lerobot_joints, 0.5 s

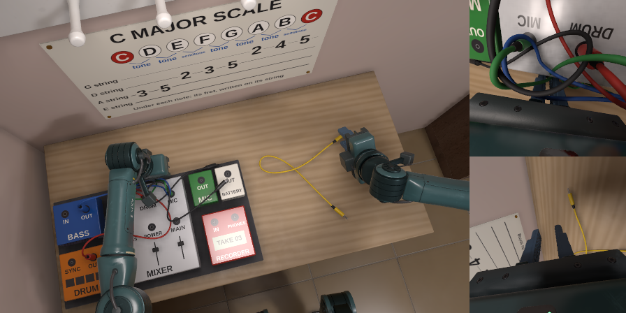R joints 97 42 -102 107 -131 66 -20, 584 -160 132, 70 1 -71, -71 -13 -70, 26. L joints 85 32 -91 43 -82 83 4, 618 309 40, -1 -15 -99, 10 98 -15, 9. Torso joints 386. Base. Camera 347 155 1039, 27 -5 -96, -23 -97 -1
{"right_j1.pos": 96.8, "right_j2.pos": 41.6, "right_j3.pos": -102.3, "right_j4.pos": 107.0, "right_j5.pos": -131.3, "right_j6.pos": 65.6, "right_j7.pos": -19.5, "right_grip.pos": 23, "left_j1.pos": 84.9, "left_j2.pos": 31.8, "left_j3.pos": -91.1, "left_j4.pos": 42.6, "left_j5.pos": -81.7, "left_j6.pos": 83.2, "left_j7.pos": 4.3, "left_grip.pos": 8, "t1.pos": 386.3, "forward.pos": 0.0, "left.pos": 0.0, "turn_left.pos": 0.0}

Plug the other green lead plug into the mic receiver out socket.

{"right_j1.pos": 96.8, "right_j2.pos": 41.7, "right_j3.pos": -102.3, "right_j4.pos": 107.0, "right_j5.pos": -131.3, "right_j6.pos": 65.6, "right_j7.pos": -19.5, "right_grip.pos": 23, "left_j1.pos": 86.1, "left_j2.pos": 29.7, "left_j3.pos": -90.8, "left_j4.pos": 39.3, "left_j5.pos": -81.6, "left_j6.pos": 84.9, "left_j7.pos": 2.9, "left_grip.pos": 0, "t1.pos": 386.3, "forward.pos": 0.0, "left.pos": 0.0, "turn_left.pos": 0.0}
